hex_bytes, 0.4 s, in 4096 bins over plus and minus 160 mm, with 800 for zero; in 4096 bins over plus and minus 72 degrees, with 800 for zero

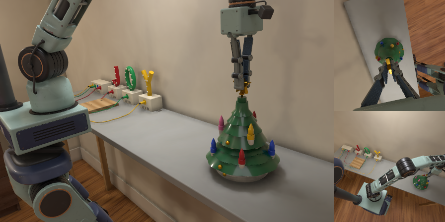R 182 177 708, 0 100 -1, -78 -1 -63, 12. Base. Camera 438, -3 32 95, 100 8 0

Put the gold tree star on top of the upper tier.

801803877800800800F1E800800800
